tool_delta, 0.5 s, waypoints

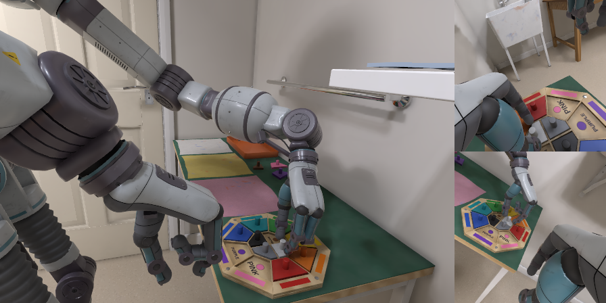R -55 267 287, -1 100 1, 96 1 28, 14, tips 22 33 153, 23 82 155, 9 54 93. L 136 349 464, -23 97 -3, -22 -2 98, 12, tips 21 -35 153, 23 -81 155, 9 -54 93. Base. Camera 1128, 1 31 95, 100 -3 0

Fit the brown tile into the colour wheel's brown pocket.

R500500500500500500499t500500500i500500500m500500500 L505518464501500492499i500501500m500500500 B500500500
